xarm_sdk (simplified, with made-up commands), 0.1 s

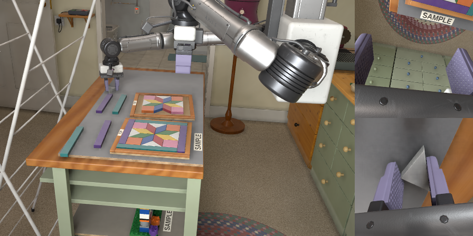R 718 -167 884, 0 0 -100, 95 32 0, 32. L 419 368 1156, 0 0 -100, 0 -100 0, 94. Base. Camera 431 1311 1419, 0 -91 -41, -100 -2 5
right.set_servo_cartesian([717.5, -167.1, 884.2, -179.9, -0.3, 108.9])
right.set_gripper_position(288)
left.set_servo_cartesian([419.4, 368.4, 1156.0, -180.0, 0.0, 0.0])
left.set_gripper_position(850)
base.move(0.0, 0.0, 0.0)

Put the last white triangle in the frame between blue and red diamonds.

right.set_servo_cartesian([717.5, -167.1, 889.2, -179.9, -0.3, 108.8])
right.set_gripper_position(270)
left.set_servo_cartesian([419.4, 368.6, 1155.8, -180.0, 0.0, 0.0])
